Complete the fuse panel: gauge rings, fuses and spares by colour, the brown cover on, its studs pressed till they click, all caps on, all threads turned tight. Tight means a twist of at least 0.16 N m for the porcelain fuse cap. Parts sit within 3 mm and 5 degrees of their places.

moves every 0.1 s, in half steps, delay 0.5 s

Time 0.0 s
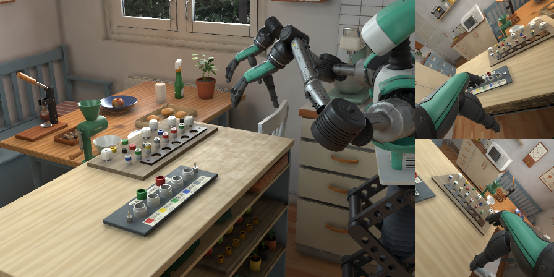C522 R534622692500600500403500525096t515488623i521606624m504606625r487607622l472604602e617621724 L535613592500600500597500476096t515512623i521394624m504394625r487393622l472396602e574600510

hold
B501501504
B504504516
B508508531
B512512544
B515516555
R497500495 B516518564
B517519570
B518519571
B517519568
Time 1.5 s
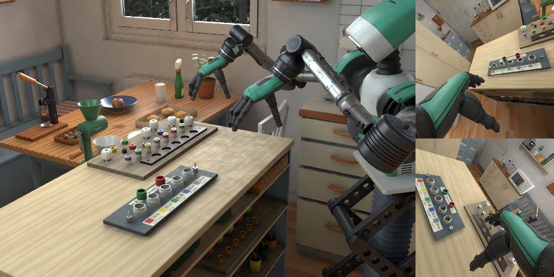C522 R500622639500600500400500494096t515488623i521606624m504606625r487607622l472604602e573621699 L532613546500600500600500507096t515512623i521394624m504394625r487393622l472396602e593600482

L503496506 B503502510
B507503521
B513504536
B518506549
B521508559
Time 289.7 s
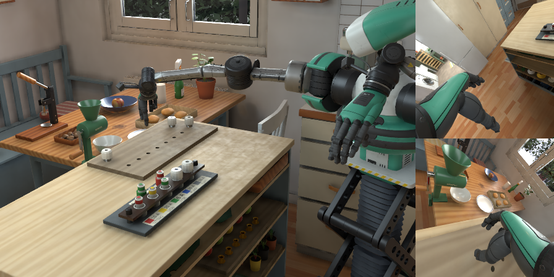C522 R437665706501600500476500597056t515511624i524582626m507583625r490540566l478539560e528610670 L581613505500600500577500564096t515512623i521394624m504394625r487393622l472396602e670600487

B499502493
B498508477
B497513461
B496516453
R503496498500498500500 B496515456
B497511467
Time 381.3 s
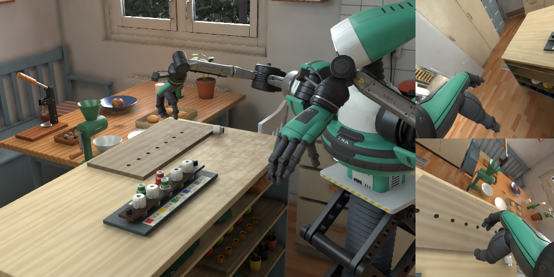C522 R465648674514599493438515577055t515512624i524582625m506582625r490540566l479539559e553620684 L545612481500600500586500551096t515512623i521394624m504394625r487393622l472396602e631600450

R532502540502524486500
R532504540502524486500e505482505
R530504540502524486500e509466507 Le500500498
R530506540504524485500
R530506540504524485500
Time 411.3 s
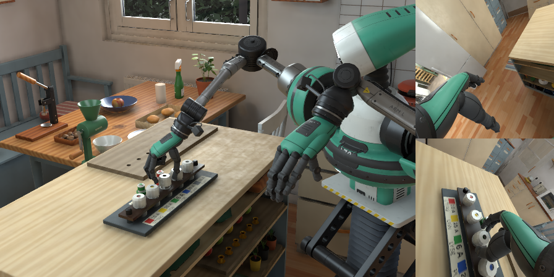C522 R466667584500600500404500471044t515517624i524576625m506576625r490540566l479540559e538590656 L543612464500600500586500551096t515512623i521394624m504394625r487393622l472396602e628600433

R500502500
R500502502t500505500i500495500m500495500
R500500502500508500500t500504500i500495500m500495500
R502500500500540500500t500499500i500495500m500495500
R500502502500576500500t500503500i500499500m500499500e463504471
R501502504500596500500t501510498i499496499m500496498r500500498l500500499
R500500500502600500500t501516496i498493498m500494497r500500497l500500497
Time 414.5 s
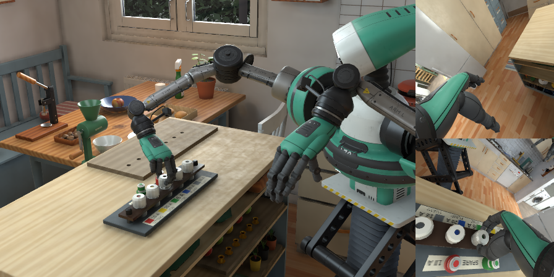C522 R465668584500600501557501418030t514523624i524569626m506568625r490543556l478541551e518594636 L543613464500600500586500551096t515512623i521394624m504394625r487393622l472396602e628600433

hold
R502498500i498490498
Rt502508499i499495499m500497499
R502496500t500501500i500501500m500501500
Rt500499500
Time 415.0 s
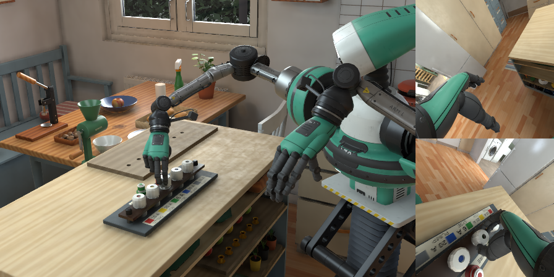C522 R465668585500600500490500400030t514524624i524569625m506568625r490543556l478541551e531598653 L543612464500600500586500551096t515512623i521394624m504394625r487393622l472396602e628600433

R502496500500492500500t500499500i500502500m500502500
R500494502502458500500t501498500i500502500m500502500e473474466
R498494502502422500500t501497500i500503500m500503500
R498496498498402500500i500504500m500505500r500499502l501498502
R500496498498396498500m501505500r500498506l500498505
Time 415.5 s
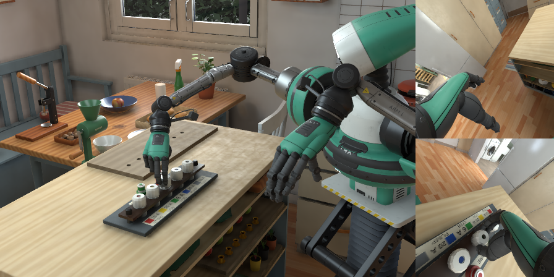C522 R465667584500600500490500401033t513522624i524570626m506569625r490543556l478541551e531599654 L543612464500600500586500551096t515512623i521394624m504394625r487393622l472396602e628600433

R500496500498396498500t501499500i500502500m501503500r500498504l500498505
R500496500500396500500r500497504
R500496500500396500500m500499500r500498504l501500502
R500494500502396500500l501500502
R500496502502396500500
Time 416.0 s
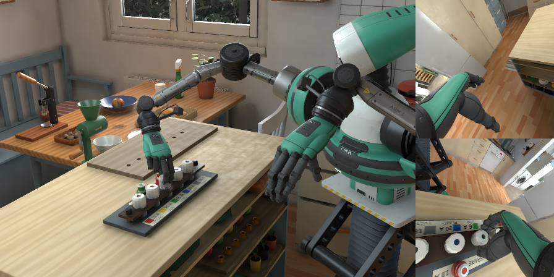C522 R465666585500600500548500412042t514519624i524575626m506575625r490542557l479540552e522594642 L543612464500600500586500551096t515512623i521394624m504394625r487393622l472396602e628600433

R498498502502396500500r500501502l500500502
R499498504502396500500e497488468
R499498504502396502500
R499498504500396502500
R499498504500396502500
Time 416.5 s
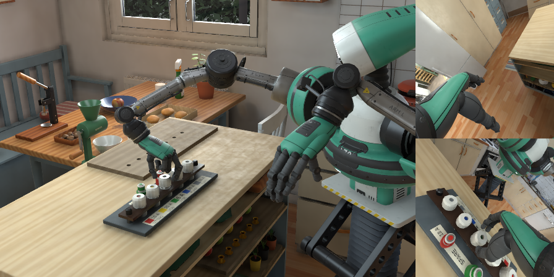C522 R466665584500600499600500492043t515518624i524576626m506576625r490539564l479539558e511594618 L543612464500600500586500551096t515512623i521394624m504394625r487393622l472396602e628600433

R498498502500396502500e514474528
R498498502500396500500
R498498502500396500500
R500498500500396500500e527480561
R502500500498396500500
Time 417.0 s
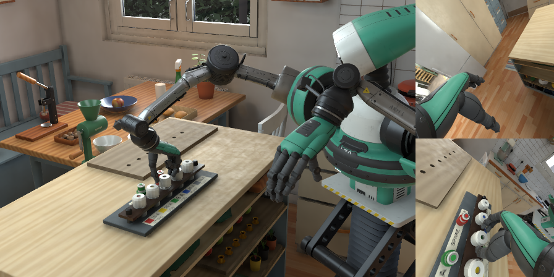C522 R466666584501600500562500578043t515518624i524576626m506576625r490540566l478539559e511589611 L543612464500600500586500551096t515512623i521394624m504394625r487393622l472396602e629600433

R502502500498396500500
R500502500498396500500e543502583
R500502502498396500500
R502504502498398500500
R502504502498398500500
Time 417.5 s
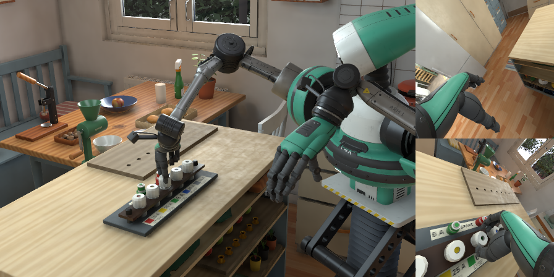C522 R465665585501600500468500595043t515518624i524576626m506576625r490540566l478539559e516582622 L543613464500600500586500551096t515512623i521394624m504394625r487393622l472396602e628600433

R502504498498406500500e555570583
R501506496498416500500e543524546
R500504498498432500500
R498500500500464502500
R500498502500490500500
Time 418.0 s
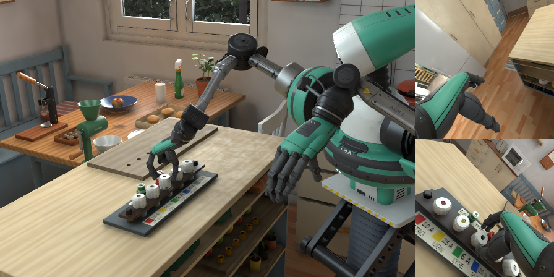C522 R465666585501600501401501517043t515518624i524576626m506576625r490540566l478539559e531591651 L543612464500600500586500551096t515512623i521394624m504394625r487393622l472396602e628600433

R500498502
hold
Rt500503500i500495500m500496500
R498502500t500505500i500494500m500495500
Ri500494500m500495500
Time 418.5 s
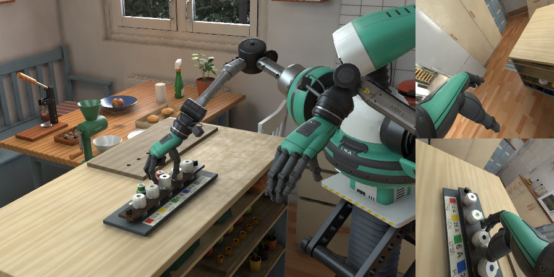C522 R466667584500600501405500468043t515518624i524576626m506576625r490540566l478539559e538593657 L543612464500600500586500551096t515512623i521394624m504394625r487393622l472396602e628600433

Rt500504500i500494500m500495500
R500500500500510500500t500499500i500494500m500495500
R500502500500540500500t500501500i500498500m500499500
R500502502500568500500t501509498i499496498m500497498r500500499l500500499e471508480
R501500506502586502500t501516497i499494498m500494497r500500497l501500497e456460448
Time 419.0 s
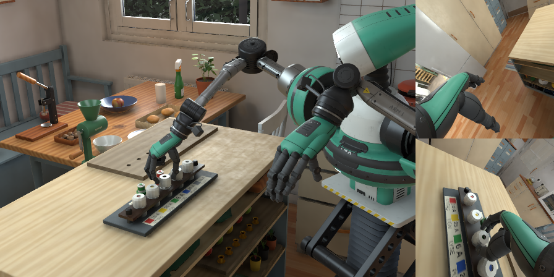C522 R465667585501600500405501469036t515521624i524571626m506572625r490540566l478539559e538593657 L543612464500600500586500551096t515512623i521394624m504394625r487393622l472396602e628600433

R500498502502596502500t502518496i498491497m500493497
R500500498502602500500t500517496r500500497l501501497
R498500498502604500500t501517496i498490497m499493498r500500497l501501498
R498498500500604502500l500500498
R498498502500604502500i499491498r500500497l500500498
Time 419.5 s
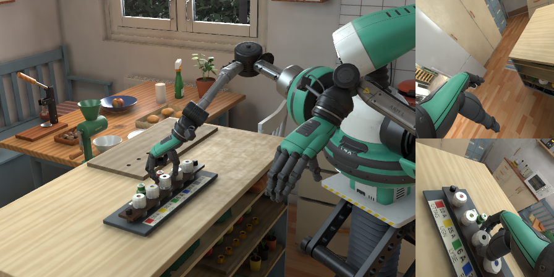C522 R465668585501600500400501504032t515522624i524569626m506569625r490540565l478539559e535595655 L543612464500600500586500551096t515512623i521394624m504394625r487393622l472396602e628600433

R498498500502606500500
R498498500502606500500r500501497l500501498
R498498500500604500500
R498498500500604500500e478532459
R498500500500606500500t504517496i498490498r499501499l500501499
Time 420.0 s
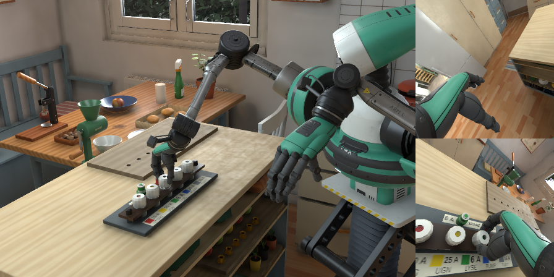C522 R465668585500600500455500589031t514522624i524568625m506568625r490540560l479540554e518581626 L543612464500600500586500551096t515512623i521394624m504394625r487393622l472396602e628600433

R498500500500606502500
R498498500500604502500
R498498500498604502500r500501499
R498500502498606502500
R498500502498606502500
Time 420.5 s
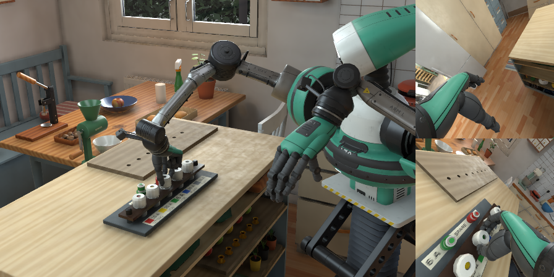C522 R466668584500600501541499591030t514523624i525568625m506568625r490541557l479541552e512586613 L543612464500600500586500551096t515512623i521394624m504394625r487393622l472396602e628600433

R498500502498604502500
R498500502498604502500
R498500502498606502500
R498500502498606502500
R500500502498606502500
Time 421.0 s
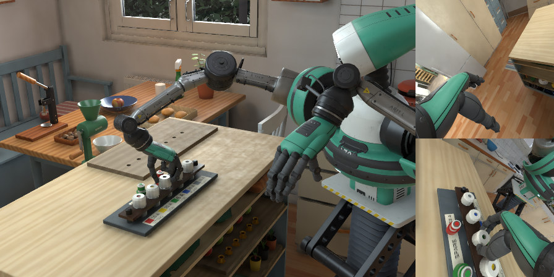C522 R466668584500600501599500516030t515523624i524568626m506568625r490542556l478541551e510594612 L543612464500600500586500551096t515512623i521394624m504394625r487393622l472396602e628600433

R500500502498606502500e558502601
R500500502498602502500
R500500502500598502500e563520585
R502500500498578502500
R502500498496540503500
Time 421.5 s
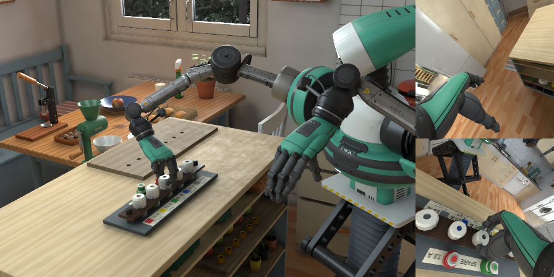C522 R466668584500600501568501427030t515523624i524568626m506568625r490542556l478541551e515593629 L543612464500600500586500551096t515512623i521394624m504394625r487393622l472396602e628600433

hold
hold
Rt505517496i498489497m501493498r500501499l500500499
Rt503509498i499494498m500496499r500501500
R502498500t500501500i500499500m500499500r500499500l500500501
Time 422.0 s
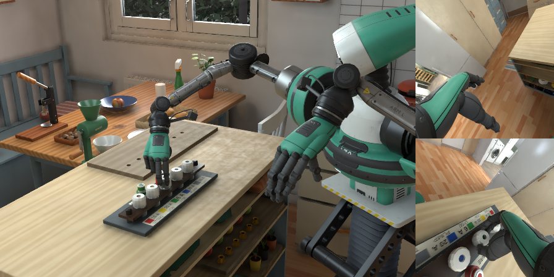C522 R466668584501600500492500400030t514523624i524568626m505568625r490542556l478541551e530596652 L543612464500600500586500551096t515512623i521394624m504394625r487393622l472396602e628600433

Rt500499500i500501500m500501500r500499500l500500501
R500496500t500499500i500502500m500502500
R500496502502482500500t500499500i500503500m500503500
R500494502502442500500t500498500i500503500m500503500e463484457
R498496502500412500500t501496500i500507500m500505500r500500503l501500501
R498496498498400498500t501498500i499505500m500505500r500499503l501497503
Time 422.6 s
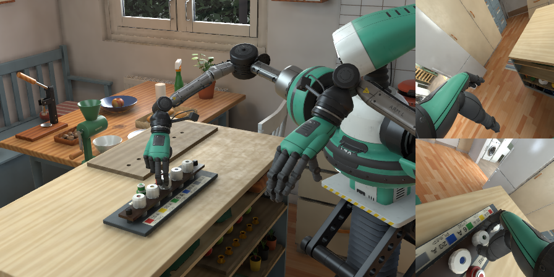C522 R466668584500600500490500400032t514522624i524568626m506568625r490543556l478541551e531596653 L543612464500600500586500551096t515512623i521394624m504394625r487393622l472396602e628600433

R499496496500396498500m501503500r500499507l501499503
R500496498500396500500m501500500l501498503
R500494500500396500500i500499499r500500503l500500505
R500494502500396498500r500500502
R498496500502396500500r500500502
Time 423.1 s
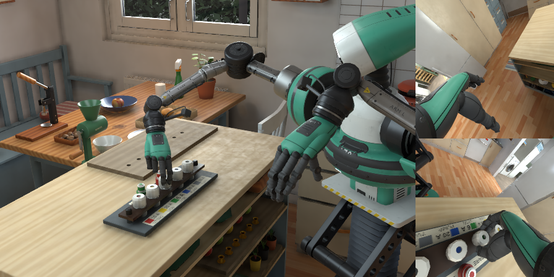C522 R466667585500600501528501404040t514519624i524573626m506573625r490542557l478541552e524594645 L543612464500600500586500551096t515512623i521394624m504394625r487393622l472396602e628600433

R498498500502396500500r500500502
R498498502502394500500r500500502l501500501
R499498504502394502500e501484478
R499498504500396502500
R499498504500396500500
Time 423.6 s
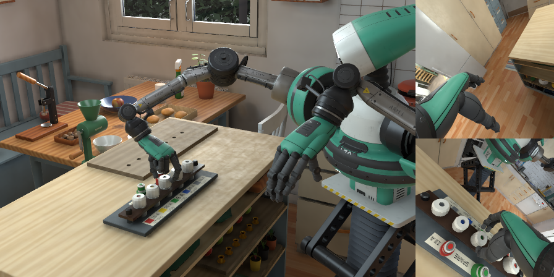C522 R466666584500600499595500470043t514518624i524575625m507576625r490541563l478539558e512593620 L543612464500600500586500551096t515512623i521394624m504394625r487393622l472396602e628600433

R498496502502396502500e515468516
R498496500500396502500
R498498500500396500500
R498498502500396500500e524478553
R500498502498396502500
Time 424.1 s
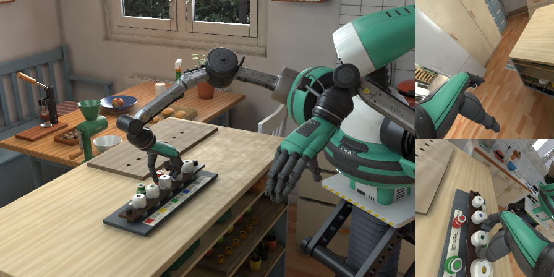C522 R466666584501600499577500563043t514518624i524575625m507576625r490541566l479539560e511590611 L543612464500600500586500551096t515512623i521394624m504394625r487393622l472396602e628600433

R500502502498396500500
R500502500498396500500
R502504500500396500500
R502504500498396500500e548542602
R500504502498398500500e556556605
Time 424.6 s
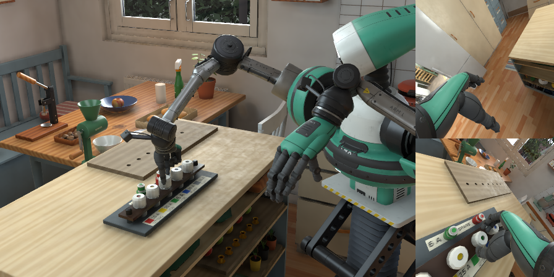C522 R465666585501600500490500599043t514518624i524575625m507576625r490541566l479539560e515582619 L543613464500600500586500551096t515512623i521394624m504394625r487393622l472396602e628600433

R500504502498400500500e558562590
R502506498498404500500e552544565
R501504496498412500500
R500500498498448500500
R498498500498484500500
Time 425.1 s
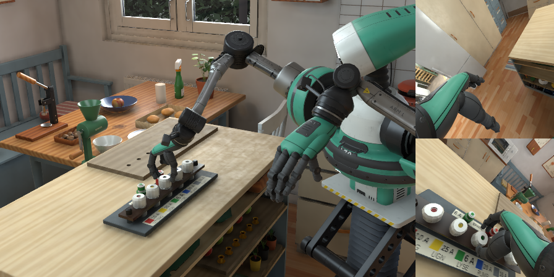C522 R465667585501600500407501537043t514518624i524575625m507576625r490541566l479539560e529588648 L543612464500600500586500551096t515512623i521394624m504394625r487393622l472396602e628600433

R498500502500498500500
hold
hold
R500502502t501502500i500498500m500497500
R500504500t501505500i500496500m500495500
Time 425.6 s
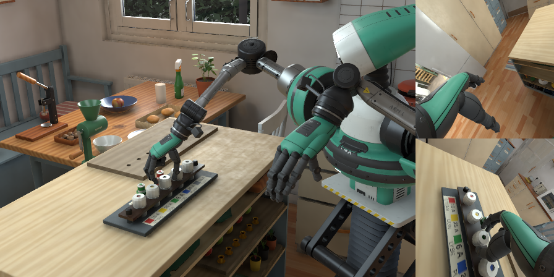C522 R465668584500600500405500468043t514518624i524575625m507576625r490541566l479539560e538593657 L543612464500600500586500551096t515512623i521394624m504394625r487393622l472396602e629600433

R502504500m500495500
R502502500500506500500t500504500i500496500m500495500
R500502500500532500500t500498500i500496500m500495500
R500500500500562500500m500499500e474518486
R500500502500580500500t501502500i500501500m500499499e459478458
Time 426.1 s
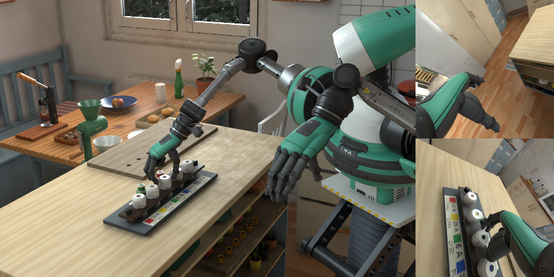C522 R465668585500600500405500468040t515519624i524574625m507574625r490541566l479539560e538592657 L543612464500600500586500551096t515512623i521394624m504394625r487393622l472396602e628600433

R500500502502592500500t501512498i499497499m499494498r500500498l500500498
R502500498502600500500t502521496i499492499m499491497r500500497
R499498496500604502500t502524494i499490498m499490497r500500497l501500497
R497498496502604502500t504522494r500500497
R496498499502604500500t505523494i499489497m500489496r500500497l501500497
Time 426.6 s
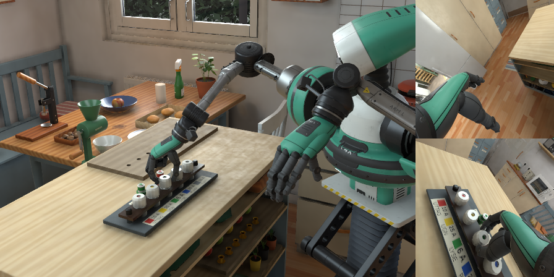C522 R465668585500600499400500499035t515519624i524569625m507570626r490541566l479539560e535595656 L543612464500600500586500551096t515512623i521394624m504394625r487393622l472396602e628600433

R496498499500606500500r500500497
R496498499500606500500t506523494r500500497l500500498
R496498499500604500500r500500497l500500498
R494498501500604502500e475532455
R494498501500606502500t507523494r500501498l500501498
